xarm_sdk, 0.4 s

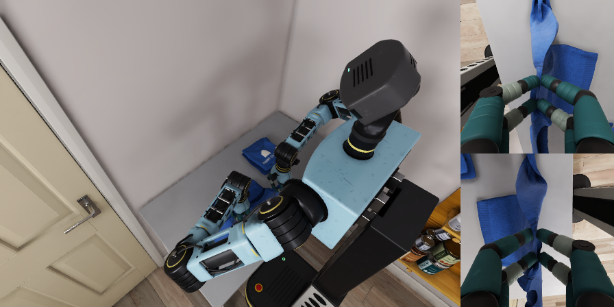R 269 -69 226, 0 0 -100, -99 14 0, 0, tips 19 -9 129, 19 6 128, -19 8 128, -19 -8 128. L 298 147 226, 0 0 -100, 99 -13 0, 0, tips 19 11 129, 19 -5 127, -19 -7 128, -19 7 128. Base. Camera -25 480 1146, 48 -44 -76, -69 -72 -2
right.set_servo_cartesian([268.5, -68.8, 226.3, 179.8, 0.0, -97.9])
right.set_gripper_position(0)
right.move_thumb(18.9, -9.5, 128.9)
right.move_index(18.6, 6.1, 127.7)
right.move_middle(-18.6, 7.8, 128.0)
right.move_ring(-18.6, -7.9, 128.3)
left.set_servo_cartesian([298.4, 147.2, 226.4, 179.9, 0.1, 82.6])
left.set_gripper_position(0)
left.move_thumb(18.6, 10.8, 129.2)
left.move_index(18.6, -4.5, 126.5)
left.move_middle(-18.6, -6.8, 128.2)
left.move_ring(-18.6, 7.0, 128.5)
base.move(0.0, 0.0, 0.0)

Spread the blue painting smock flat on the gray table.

right.set_servo_cartesian([269.3, -69.0, 230.7, 180.1, -0.1, -97.9])
right.move_thumb(18.5, 7.2, 120.7)
right.move_index(18.6, -16.9, 113.6)
right.move_middle(-18.6, -16.7, 113.0)
right.move_ring(-18.6, 17.0, 113.0)
left.set_servo_cartesian([298.9, 146.7, 230.7, 179.6, -0.1, 82.3])
left.move_thumb(18.4, -7.2, 120.0)
left.move_index(18.6, 15.3, 114.1)
left.move_middle(-18.6, 16.8, 113.5)
left.move_ring(-18.6, -17.7, 113.3)
base.move(-0.2, 0.0, 0.0)
